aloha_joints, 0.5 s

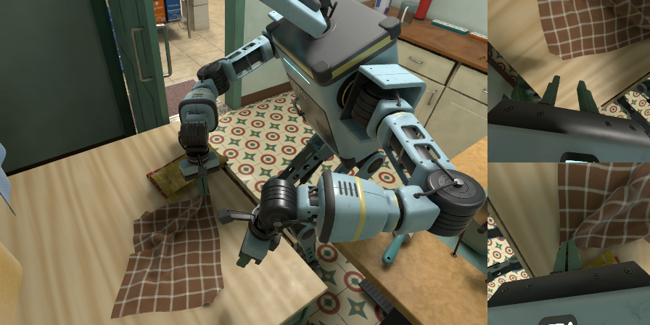R joints 99 -6 -81 65 72 -83 -29, 511 122 221, -3 16 -99, 99 13 -1, 2. L joints 124 79 -99 106 93 -71 -10, 492 430 319, 22 -16 -96, -59 -81 0, 34. Torso joints 390. Base. Camera 661 794 974, -29 -68 -68, -94 35 4
[2.157, 1.383, -1.722, 1.848, 1.618, -1.241, -0.179, 0.31, 1.722, -0.101, -1.407, 1.129, 1.265, -1.453, -0.503, 0.02, 0.390, 0.000, 0.000, 0.000]

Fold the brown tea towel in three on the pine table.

[2.155, 1.410, -1.715, 1.856, 1.617, -1.246, -0.181, 0.31, 1.723, -0.129, -1.406, 1.095, 1.264, -1.451, -0.522, 0.00, 0.390, -0.002, -0.001, -0.017]
